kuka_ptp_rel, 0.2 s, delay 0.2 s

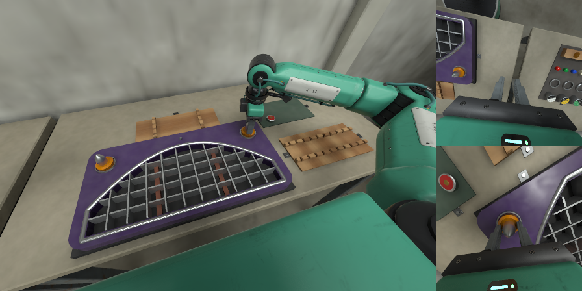R joints 82 56 -77 116 -91 97 170, 514 -262 929, 0 1 -100, -94 34 0, 35. L joints 149 83 -121 114 -73 112 32, 413 483 1107, 0 0 -100, -1 100 0, 22. Torso joints 560. Base. Head -17 50. Camera 127 -22 1347, 61 -19 -77, -29 -96 0

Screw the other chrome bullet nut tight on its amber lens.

R: PTP_REL {A1 -0.22, A2 -0.16, A3 0.40, A4 -0.41, A5 0.11, A6 0.35, A7 -22.99}
